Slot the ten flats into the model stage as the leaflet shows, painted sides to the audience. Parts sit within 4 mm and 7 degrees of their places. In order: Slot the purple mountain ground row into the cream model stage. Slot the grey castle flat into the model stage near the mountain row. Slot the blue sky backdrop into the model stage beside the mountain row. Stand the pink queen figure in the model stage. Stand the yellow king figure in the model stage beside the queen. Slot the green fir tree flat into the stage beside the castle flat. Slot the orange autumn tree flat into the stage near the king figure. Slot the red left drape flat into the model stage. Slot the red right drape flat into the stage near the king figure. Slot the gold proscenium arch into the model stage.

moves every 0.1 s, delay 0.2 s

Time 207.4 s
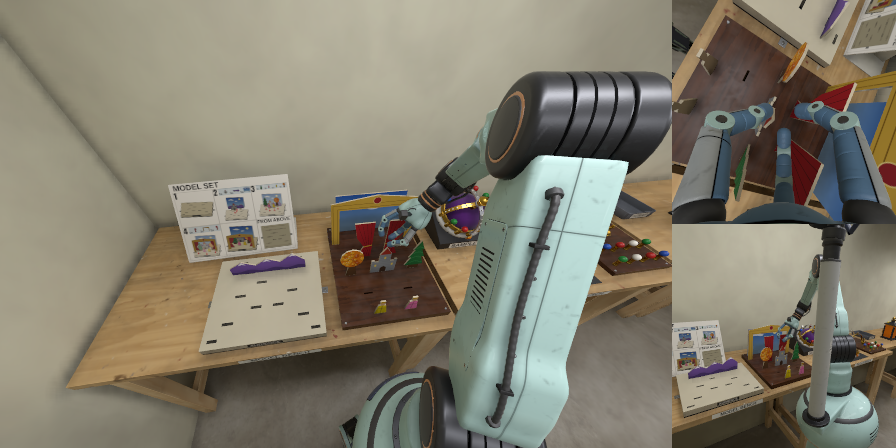C545 R542633365445583494485498599029t500477646i519511647m480511646e556526306

R500506500
hold
hold
hold
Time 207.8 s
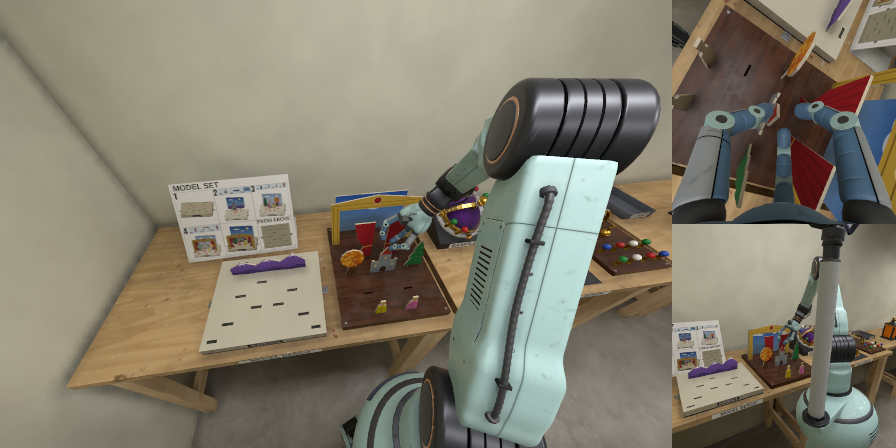C545 R543638365446584493485498599029t500477646i519511647m480511646e556527307

R500510500t500505500i496497500m504498500
R500520500500501500500
R500524501t500505500i495497500m504498500
R500522501t500505500i495497500m504497500
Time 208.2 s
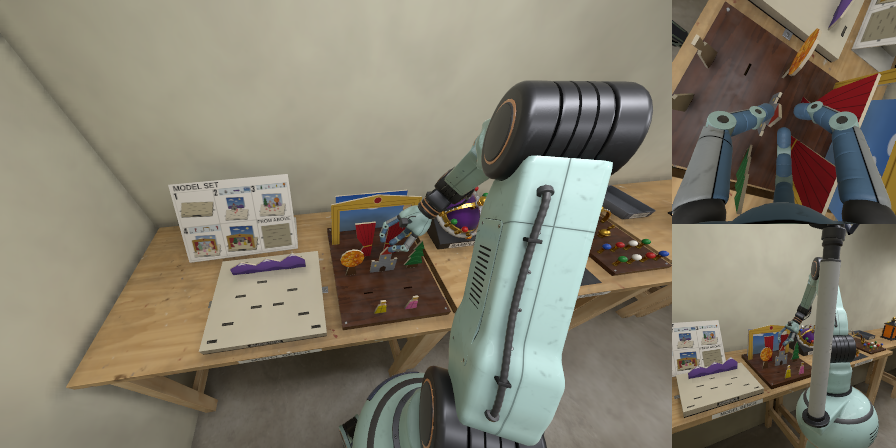C545 R543642365446584494486498599023t500481646i517510647m483510647e557528309

R500517500t500505500i495497500m504497500
R500511500t500505500i495497500m504497500
R500506500t500505500i495497500m505498500
R500503500t500503500i495497500m505498500
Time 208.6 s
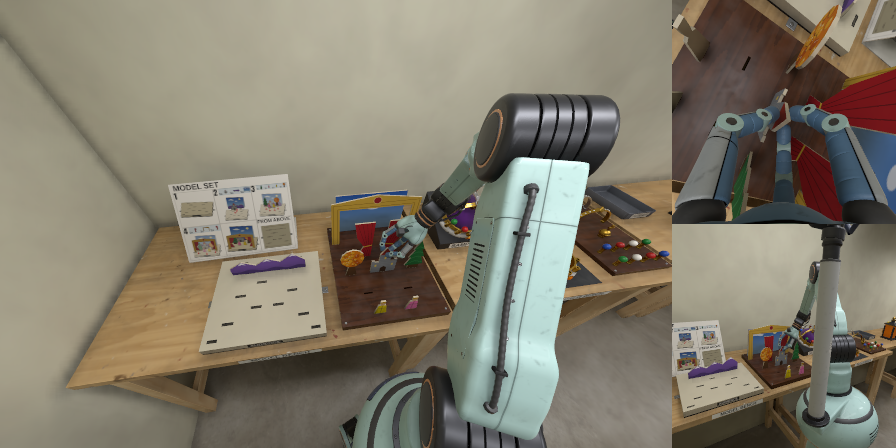C545 R543650365446584494486498599011t500487647i512507647m487507647e558532314

R500502500t500499500i494497499m502499500
Ri494496499m499500500
Rt500511495i489493493m510493494
Rt500520490i480487484m521487485
